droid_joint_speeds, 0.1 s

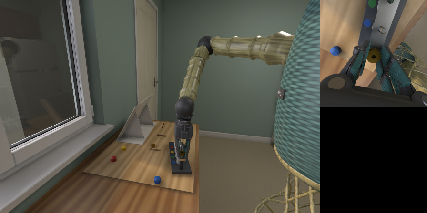R joints 101 37 45 128 -109 -55 -21, 510 -133 130, 0 0 -100, -91 -41 0, 25. Torso joints 825. Base. Camera 332 539 563, 39 -88 -28, -91 -41 1

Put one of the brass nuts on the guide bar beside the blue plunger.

[0.00, 0.00, 0.00, 0.00, 0.00, 0.00, 0.00, 1.00, 0.000, 0.000, 0.000, 0.00]
